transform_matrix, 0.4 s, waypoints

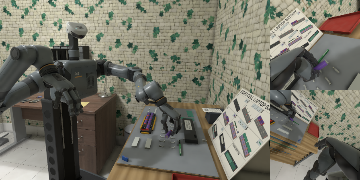R 399 -404 237, 0 -1 -100, 100 -1 0, 96, tips 17 -13 122, 29 106 123, 6 107 125, -18 107 121. L 713 -72 74, -1 0 -100, -100 1 1, 12, tips 16 -32 123, 25 -60 125, 6 -61 124, -13 -42 58. Base. Camera 923 -881 461, -43 87 -22, 89 45 2
right matrix: 0.006 1.000 0.001 0.399 1.000 -0.006 -0.007 -0.404 -0.007 0.001 -1.000 0.237; gripper: 0.096; thumb: 0.017 -0.013 0.122; index: 0.029 0.106 0.123; middle: 0.006 0.107 0.125; ring: -0.018 0.107 0.121
left matrix: -0.015 -1.000 -0.014 0.713 -1.000 0.015 0.005 -0.072 -0.004 0.014 -1.000 0.074; gripper: 0.012; thumb: 0.016 -0.032 0.123; index: 0.025 -0.060 0.125; middle: 0.006 -0.061 0.124; ring: -0.013 -0.042 0.058
base: 0.000 0.000 0.000

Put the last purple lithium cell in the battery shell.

right matrix: 0.006 1.000 0.001 0.399 1.000 -0.006 -0.008 -0.404 -0.008 0.001 -1.000 0.237; index: 0.029 0.106 0.124
left matrix: -0.560 -0.827 -0.038 0.679 -0.828 0.560 0.027 -0.059 -0.001 0.047 -0.999 0.084; gripper: 0.000; thumb: 0.019 -0.051 0.117; index: 0.024 -0.047 0.120; middle: 0.006 -0.053 0.121; ring: -0.013 -0.042 0.057
